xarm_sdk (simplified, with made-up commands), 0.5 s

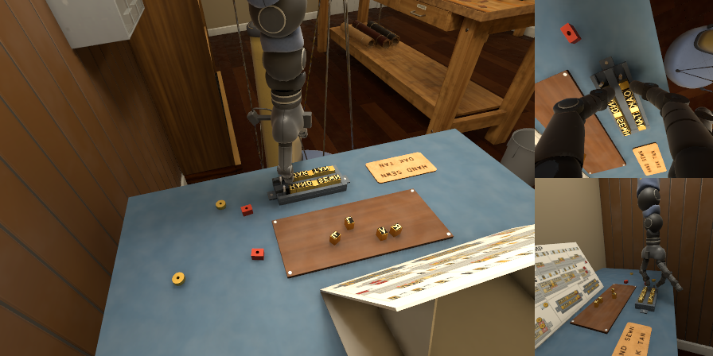R 159 -684 67, 0 1 -100, -16 99 1, 76, tips 0 -26 179, 15 18 179, -15 125 156. Base. Camera 353 -1179 528, -34 65 -68, 92 38 -10
arm.set_servo_cartesian([159.3, -684.5, 66.6, 179.5, -0.1, -170.6])
arm.set_gripper_position(422)
arm.move_thumb(0.0, -26.3, 178.9)
arm.move_index(15.2, 18.4, 179.2)
arm.move_middle(-15.2, 125.3, 156.5)
base.move(0.0, 0.0, 0.0)

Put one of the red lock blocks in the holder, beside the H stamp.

arm.set_servo_cartesian([118.6, -750.9, 82.7, 179.6, 0.1, -164.8])
arm.set_gripper_position(440)
arm.move_thumb(0.0, -28.6, 179.4)
arm.move_index(15.2, 19.9, 178.7)
arm.move_middle(-15.2, 126.6, 155.5)
base.move(0.0, 0.1, 0.0)
